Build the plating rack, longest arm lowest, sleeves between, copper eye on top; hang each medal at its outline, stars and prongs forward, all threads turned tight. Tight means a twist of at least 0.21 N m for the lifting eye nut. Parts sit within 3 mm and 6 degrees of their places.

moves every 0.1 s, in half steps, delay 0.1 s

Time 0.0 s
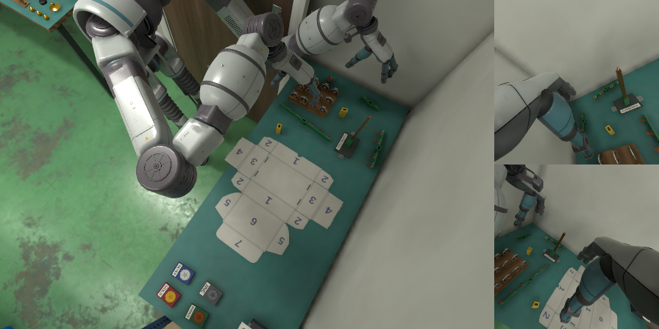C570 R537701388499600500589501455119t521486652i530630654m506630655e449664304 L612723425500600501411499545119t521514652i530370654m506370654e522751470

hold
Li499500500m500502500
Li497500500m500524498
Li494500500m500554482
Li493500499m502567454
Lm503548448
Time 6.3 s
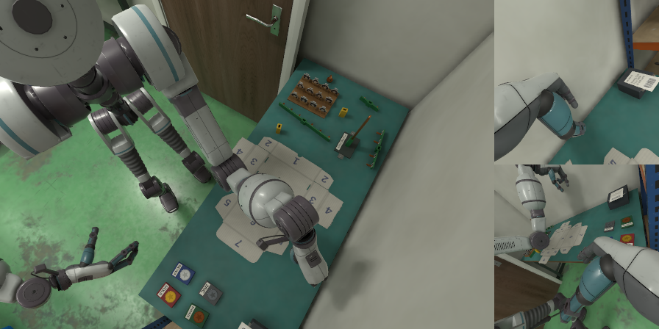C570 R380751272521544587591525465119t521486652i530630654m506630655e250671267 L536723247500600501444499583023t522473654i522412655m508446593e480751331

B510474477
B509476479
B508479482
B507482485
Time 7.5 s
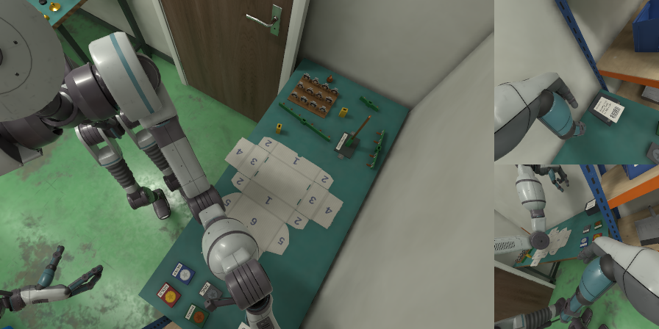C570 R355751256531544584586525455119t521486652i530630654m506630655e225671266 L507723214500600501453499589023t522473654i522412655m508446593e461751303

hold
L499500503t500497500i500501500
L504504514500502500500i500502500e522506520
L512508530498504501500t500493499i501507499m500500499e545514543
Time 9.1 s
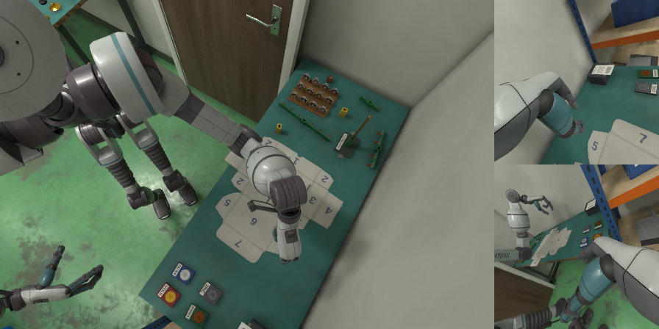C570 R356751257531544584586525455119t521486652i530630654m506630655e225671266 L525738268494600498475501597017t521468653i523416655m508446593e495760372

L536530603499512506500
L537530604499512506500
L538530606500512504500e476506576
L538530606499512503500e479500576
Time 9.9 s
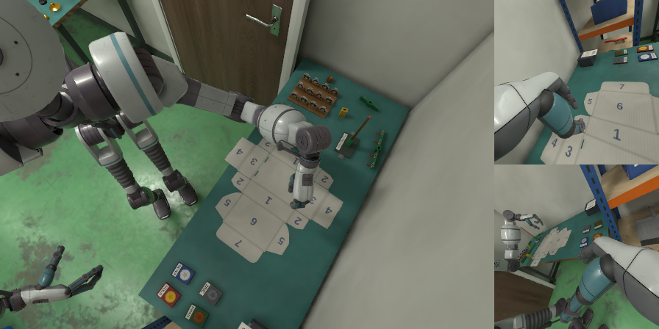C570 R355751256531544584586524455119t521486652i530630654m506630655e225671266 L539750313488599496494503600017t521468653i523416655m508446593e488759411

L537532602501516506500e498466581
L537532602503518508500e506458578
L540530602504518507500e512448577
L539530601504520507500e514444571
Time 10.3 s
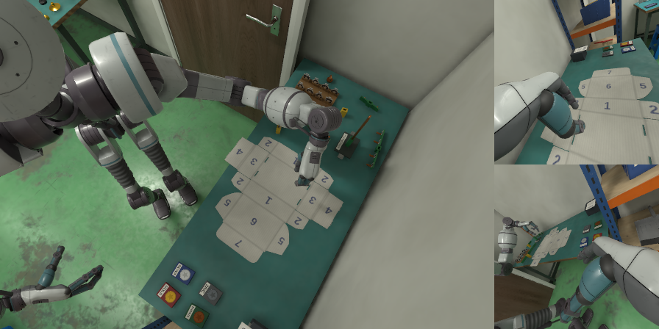C570 R355751256531544584586525455119t521486652i530630654m506630655e225671266 L547756335483599498506503600017t521468653i523416655m508446593e486754426

L539530601505522508500e521434572
L539530601504524510500e527426566
L539532601505524511500e534414562
L541530600506526510500e540406553
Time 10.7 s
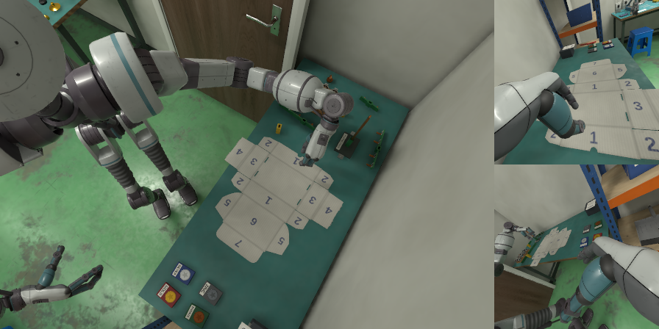C570 R355751256531544584586525455119t521486652i530630654m506630655e225671266 L554762356477597503521502598017t521468653i523416655m508446593e489741441

L541532600507528512500e546406540
L541532600507528512500e551400529
L541532600507528512500e555392520
L541528597508528509500e558392506
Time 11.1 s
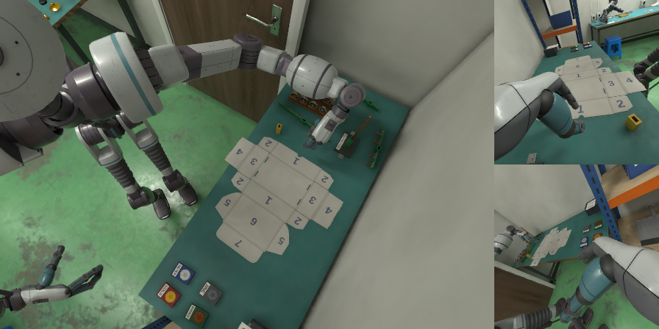C570 R355751256531544584586525455119t521486652i530630654m506630655e225671266 L562769378470595511540502592017t521468653i523416655m508446593e498721450

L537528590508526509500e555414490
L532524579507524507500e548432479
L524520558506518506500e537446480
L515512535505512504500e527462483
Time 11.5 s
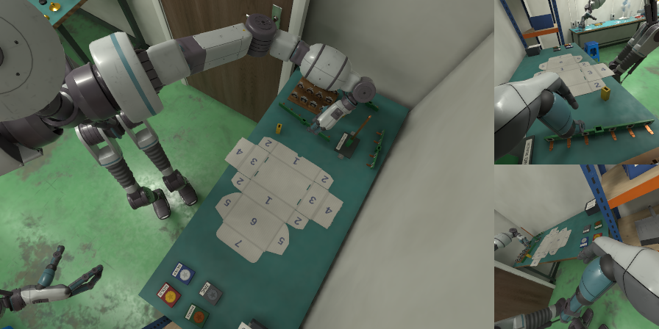C570 R355751256531544584586525455119t521486652i530630654m506630655e225671266 L570775397466592521556502583017t521468653i523416655m508446593e509703449

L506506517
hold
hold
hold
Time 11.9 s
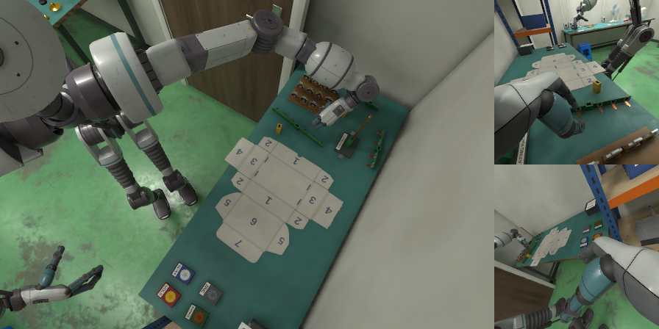C570 R355751256531544584586525455119t521486652i530630654m506630655e225671266 L572776402465591524560502580017t521468653i523416655m508446593e513698447

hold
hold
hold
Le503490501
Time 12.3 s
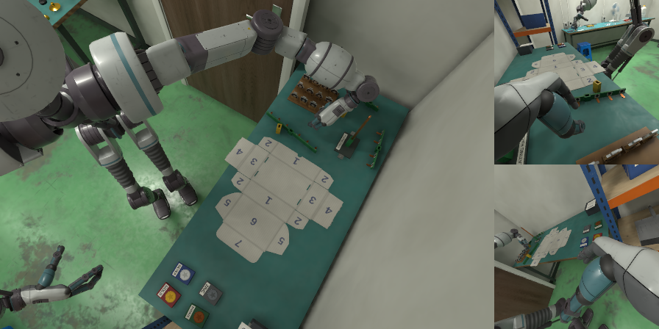C570 R355751256531544584586525455119t521486652i530630654m506630655e225671266 L572776402465591524560502580017t521468653i523416655m508446593e513698447

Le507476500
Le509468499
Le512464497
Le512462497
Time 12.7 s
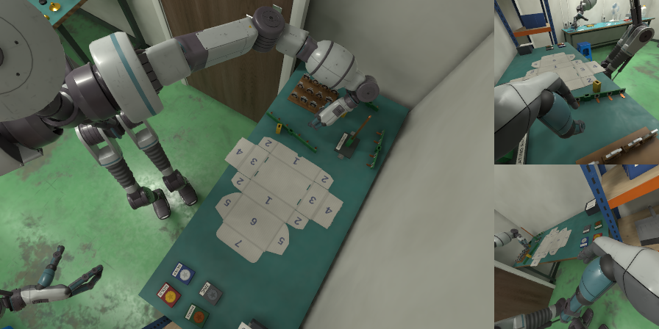C570 R355751256531544584586525455119t521486652i530630654m506630655e225671266 L572776402465591524560502580017t521468653i523416655m508446593e514694447

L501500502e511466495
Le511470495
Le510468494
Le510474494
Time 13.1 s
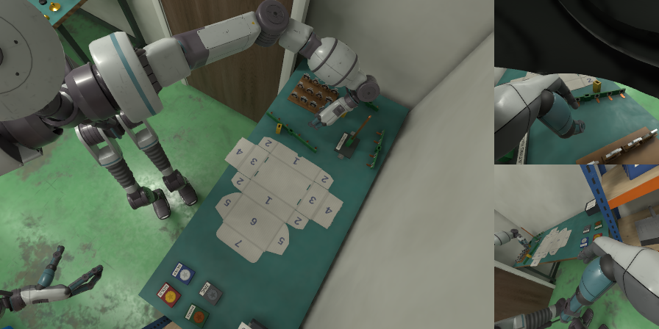C570 R355751256531544584586524455119t521486652i530630654m506630655e225671266 L572776402466591524560502580017t521468653i523416655m508446593e517686446

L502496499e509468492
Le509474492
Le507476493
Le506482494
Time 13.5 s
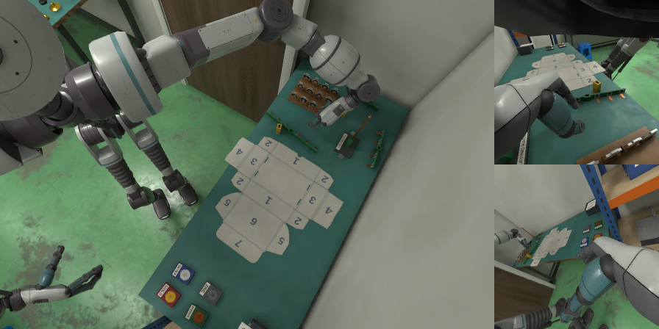C570 R355751256531544584586524455119t521486652i530630654m506630655e225671266 L572776402466591524560502580017t521468653i523416655m508446593e519680445

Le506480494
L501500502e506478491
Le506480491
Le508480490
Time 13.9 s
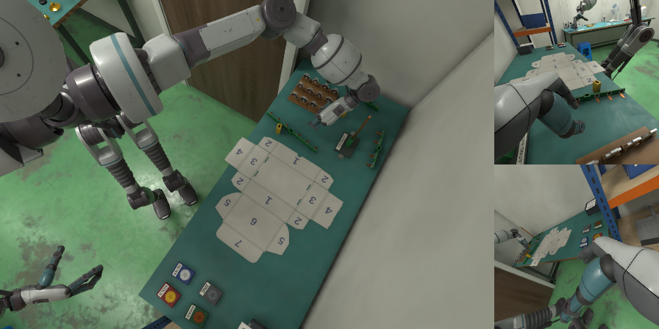C570 R355751256531544584586525455119t521486652i530630654m506630655e225671266 L572776402465591524560502580017t521468653i523416655m508446593e521677443

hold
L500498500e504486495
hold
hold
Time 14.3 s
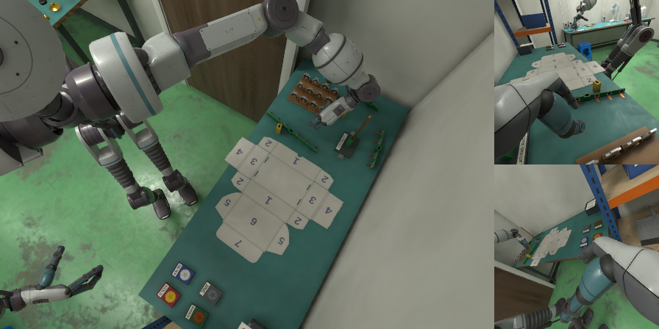C570 R355751256531544584586525455119t521486652i530630654m506630655e225671266 L572776402465591524560502580017t521468653i523416655m508446593e522673441

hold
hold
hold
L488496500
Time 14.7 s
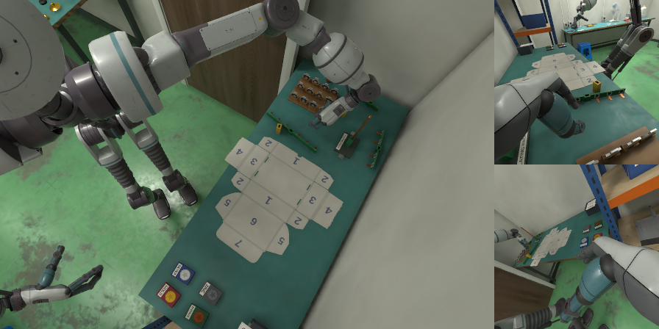C570 R355751256531544584586525455119t521486652i530630654m506630655e225671266 L572776402465591524560502580017t521468653i523416655m508446593e522673441

L475492497
L454484494e457524560
L435476491500502500500e442538574
L425472490e434546576
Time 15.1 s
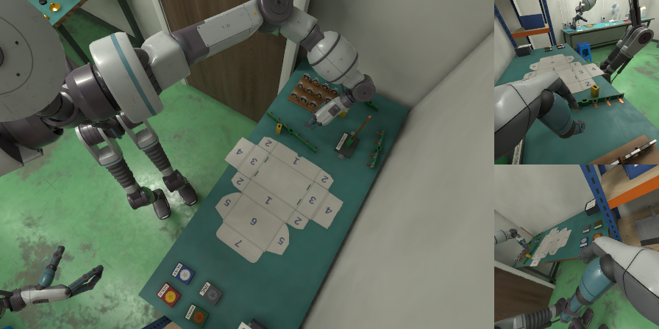C570 R355752256531544584586525455119t521486652i530630654m506630655e225671266 L565774401466591525561501579017t521468653i523416655m508446593e518675448

L429474488e436550563
L444484493e450546545
L465488493498500501500e469528526
L483498499
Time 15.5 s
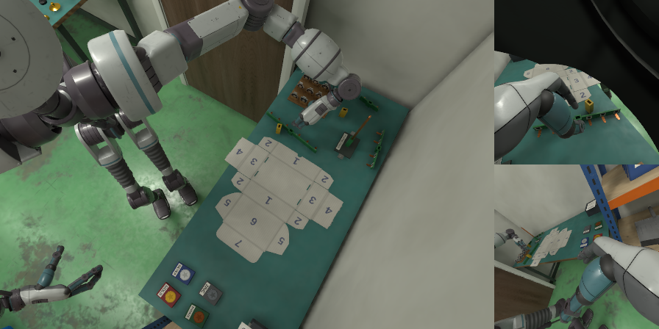C570 R355752256531544584586525455119t521486652i530630654m506630655e225670266 L552769399467591525562501579017t521468653i523416655m508446593e504684461

L496496498
hold
hold
L500500500
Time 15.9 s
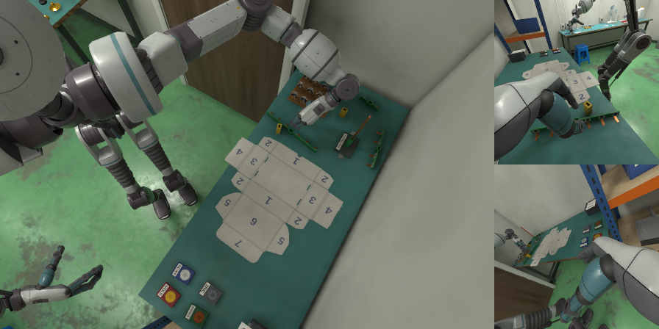C570 R355751256531544584586525455119t521486652i530630654m506630655e225671266 L551769399466591525562502579017t521468653i523416655m508446593e503686463

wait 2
L499512494
L500526488
L498542482500502500500
L498550478
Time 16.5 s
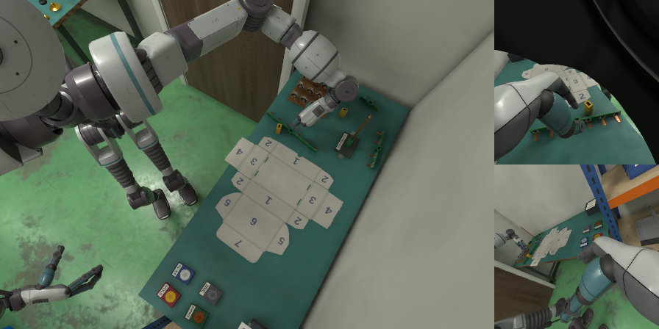C570 R355751256531544584586525455119t521486652i530630654m506630655e225671266 L551772398466591525562502579017t521468653i523416655m508446593e505687461

L496552479500502500500e523496476
L497548483
L495542492
L494536499
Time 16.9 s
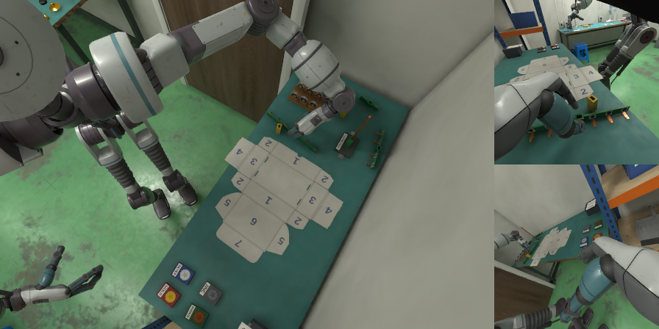C570 R355751256531544584586525455119t521486652i530630654m506630655e225671266 L550782394466590526563502578017t521468653i523416655m508446593e509686457

L495530503
L495522503
L498512501
hold
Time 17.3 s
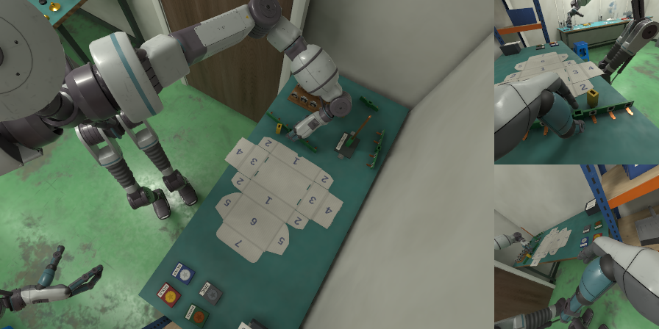C570 R355751256531544584586525455119t521486652i530630654m506630655e225671266 L549788394466590525563502578017t521468653i523416655m508446593e510687455

L500500500
Lt500498500i500502500
Lt500495500i501505500
hold
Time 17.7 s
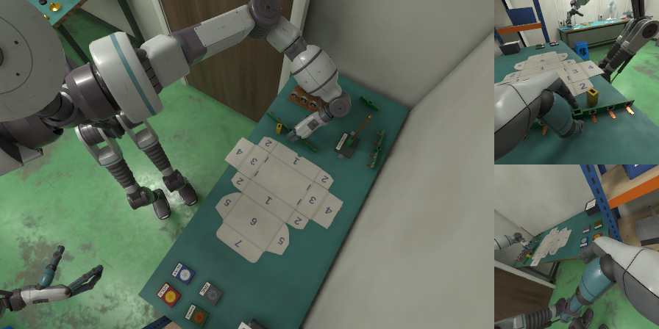C570 R355751256531544584586525455119t521486652i530630654m506630655e225671266 L549789394466591525563502578017t522468653i523416655m508446593e510687455

Lt500496500i501505500
Lt500496500i500505500
Lt500496500i500505500
Lt500496500i500505500
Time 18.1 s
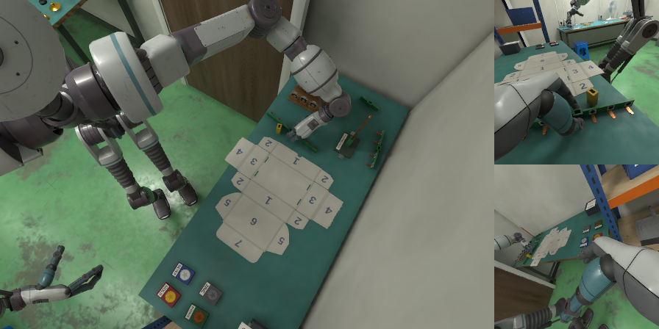C570 R355751256531544584586525455119t521486652i530630654m506630655e225671266 L549789394466591525563502578008t522463653i524422655m508446593e510687455

Lt500496500i501506500
Lt499500500i500501500
Lt500494498i501507498m500500498
Lt501487496i502513495m500501496
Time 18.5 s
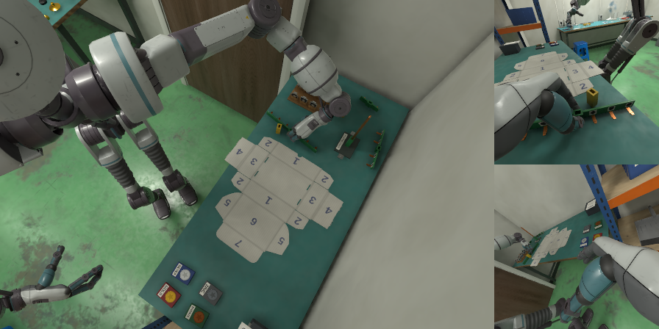C570 R355751256531544584586525455119t521486652i530630654m506630655e225671266 L549789394466591525563502578004t522460654i524426655m508446593e510687455

Lt502482494i503517494
Lm500500496
Li503516494m500500496
Lt502483495m500500496
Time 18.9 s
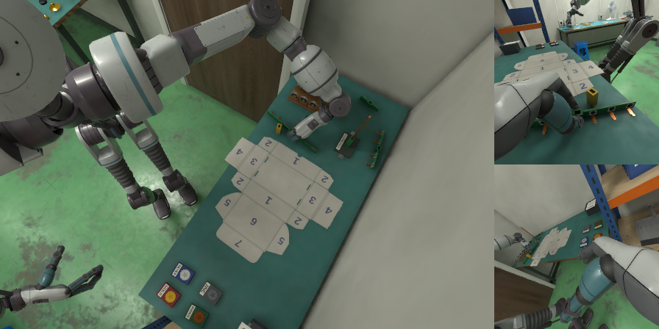C570 R355751256531544584586525455119t521486652i530630654m506630655e225671266 L549789394466591525563502578002t522458653i525427655m508446588e510687455

Li502517494m500500496
hold
L500498500m500500496
L500486500
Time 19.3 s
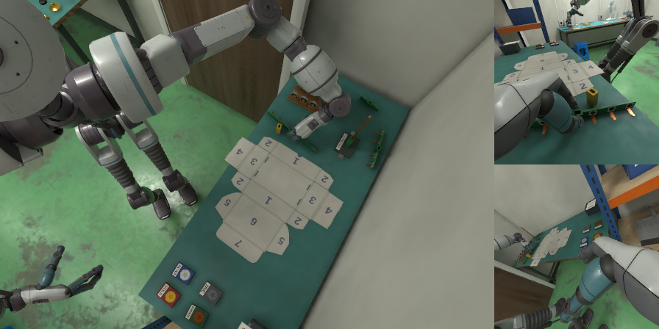C570 R355751256531544584586525455119t521486652i530630654m506630655e225671266 L549789394466591525563502578002t521459653i524427655m508446584e510687455

L502470499m500500496e494494509
L509448499500490500500e484496519
L518428498500478500500m500499498e472496531
L532410499502462499500e466504536
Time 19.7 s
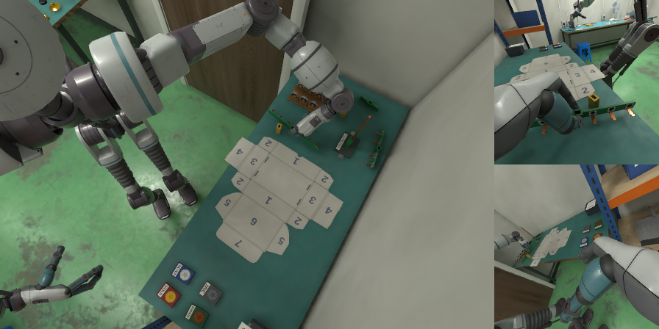C570 R355751256531544584586525455119t521486652i530630654m506630655e225671266 L550781394465591524559502581002t521458653i524427655m509446580e508687457

L543400497502448499500e460504539
L549398495502442499500e458502538
L548404498504442500500e460504534
L551398494503442498500e463496532
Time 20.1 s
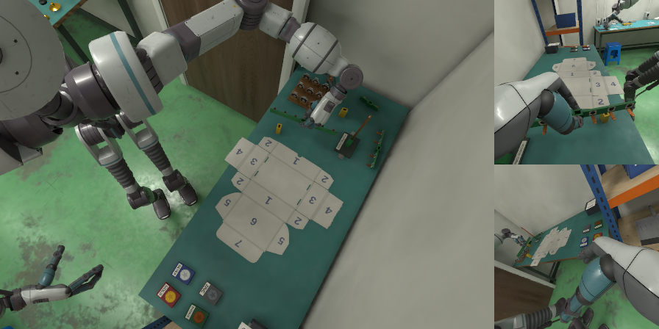C570 R355751256531544584586525455119t521486652i530630654m506630655e225671266 L559760393460591511525500597002t521458653i524427655m509445579e499687465

L547402497502440499500e463494532
L549402495501440497500e463508528
L553404495501440497500e471520518
L561410495501438497500
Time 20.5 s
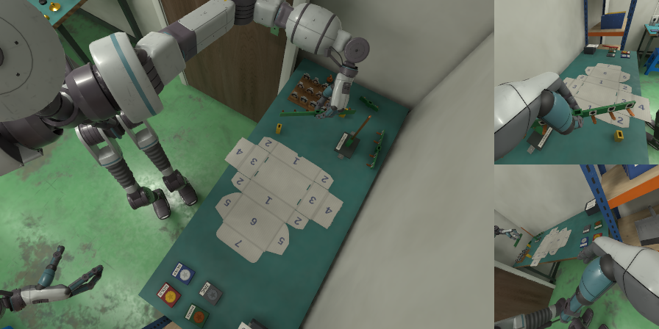C570 R355751256531544584586525455119t521486652i530630654m506630655e225671266 L570739391460592495482498598002t521458653i524427655m509445579e492687471

L568416496499438498500
L576428493499438498500
L583442493499438498500e505498497
L595462493496440498500e510512489
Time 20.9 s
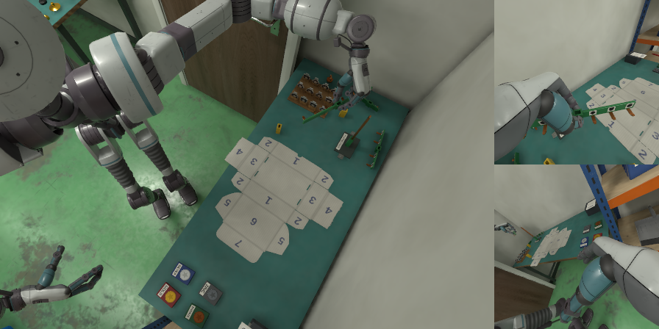C570 R355751256531544584586525455119t521486652i530630654m506630655e225671266 L585722389466592478441498580002t521458653i524427655m509445579e489688474

L602480493495444496500
L596494495496450498500
L581500494496458498500
L558502495498470497500
